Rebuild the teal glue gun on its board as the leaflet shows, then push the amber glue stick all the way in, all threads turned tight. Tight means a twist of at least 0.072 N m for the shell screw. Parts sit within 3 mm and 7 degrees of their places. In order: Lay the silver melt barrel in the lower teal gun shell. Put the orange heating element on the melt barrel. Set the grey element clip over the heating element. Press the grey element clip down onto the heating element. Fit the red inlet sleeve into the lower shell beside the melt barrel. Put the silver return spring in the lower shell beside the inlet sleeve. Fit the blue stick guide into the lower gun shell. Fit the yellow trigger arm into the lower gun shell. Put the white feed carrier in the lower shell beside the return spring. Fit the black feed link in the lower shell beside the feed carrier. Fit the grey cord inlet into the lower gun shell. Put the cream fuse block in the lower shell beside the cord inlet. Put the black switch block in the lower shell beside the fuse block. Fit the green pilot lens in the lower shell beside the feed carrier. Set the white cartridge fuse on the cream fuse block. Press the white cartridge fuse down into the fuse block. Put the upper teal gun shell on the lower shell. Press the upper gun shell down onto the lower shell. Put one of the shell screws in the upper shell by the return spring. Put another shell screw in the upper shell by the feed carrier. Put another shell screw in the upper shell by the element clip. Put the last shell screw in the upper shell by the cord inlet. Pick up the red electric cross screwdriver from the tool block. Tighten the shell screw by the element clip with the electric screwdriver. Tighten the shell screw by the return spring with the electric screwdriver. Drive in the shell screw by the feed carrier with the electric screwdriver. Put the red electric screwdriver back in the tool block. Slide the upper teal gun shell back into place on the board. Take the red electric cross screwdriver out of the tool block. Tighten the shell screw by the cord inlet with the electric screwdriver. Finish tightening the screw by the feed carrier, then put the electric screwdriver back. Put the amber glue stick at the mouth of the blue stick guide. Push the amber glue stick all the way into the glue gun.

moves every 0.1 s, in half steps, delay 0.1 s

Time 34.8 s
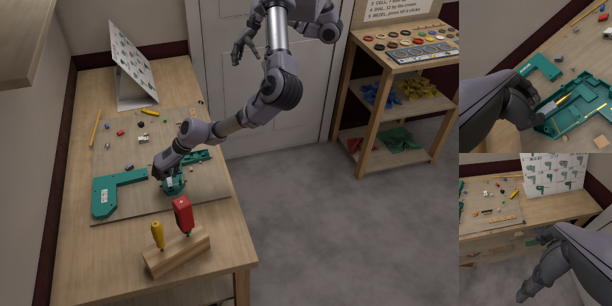C543 R512702613518582446412538529096t515488623i526605624m505606625r484606622l460602603e602675622 L440731468499600501598501519024t515473624i522434625m505434625r489460566l473462559e530638454

L499506497498498499500
L499522494499492497500
L499530494499490497500
L499530497
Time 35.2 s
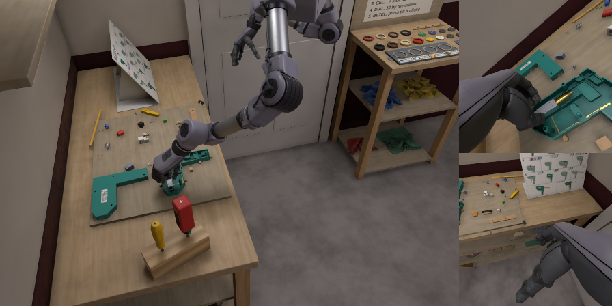C543 R512702613518582446412538529096t515488623i526605624m505606625r484606622l460602603e602675622 L440734467500600500597500523024t515473624i522434625m505434625r489460566l473462560e531642456

L500522500
L500514500
L500510500
hold
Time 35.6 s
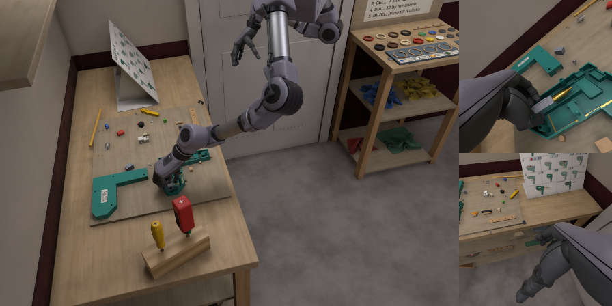C543 R512702613518582446412538529096t515488623i526605624m505606625r484606622l460602603e602675622 L440739467500600500597500524024t515473624i522434625m505434625r489460566l473462560e532648460

Lm500499500
Lt501501500
hold
Lt500497500i500502500m500503500
Lt500496500i500503500
Lm500504500
Lt500496500i500503500m500504500
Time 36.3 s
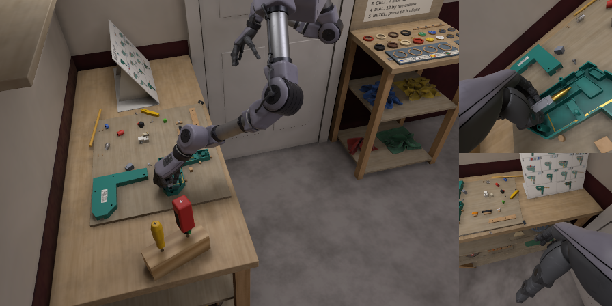C543 R512702613518582446412538529096t515488623i526605624m505606625r484606622l460602603e602675622 L440739467500600500597500524019t515470624i522436625m505437625r489460566l473462560e533649461

Lt500502500i500503500m500504500
Lt500502500i500503500m500499500
Li500504500
hold
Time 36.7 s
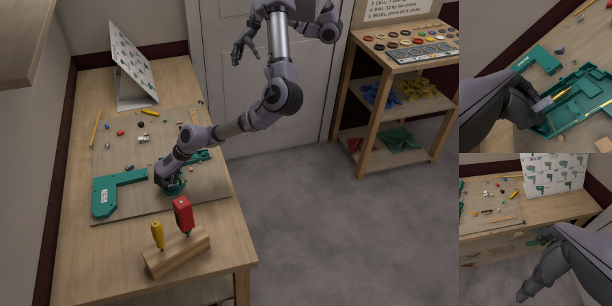C543 R512702613518582446412538529096t515488623i526605624m505606625r484606622l460602603e602675622 L440739467500600500597500524017t515471624i522439625m505438625r489460566l473462560e533649461

Lt500496500i500500499m500502500
Lt501489498i500503499m500505499r500500498l500500498
Lt501484495i500506498m500508497r500500497
Lt501485495i499508498m500507497r500500497l500500497
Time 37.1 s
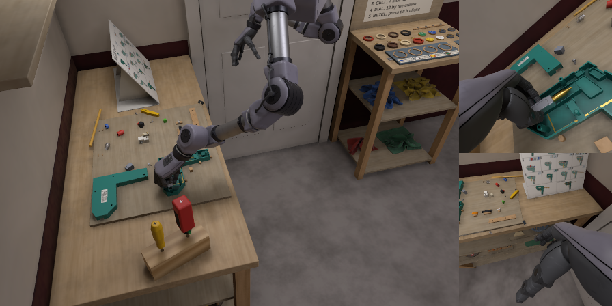C543 R512702613518582446412538529096t515488623i526605624m505606625r484606622l460602603e602675622 L440739467500600500597500524014t515469624i522439625m505439625r489460565l473462559e533649461

Lt501485495i499510497m500509497r500500497
Lr500500497l500500498
Lr500500497l500500498
Lt502484495r500499497l500500498
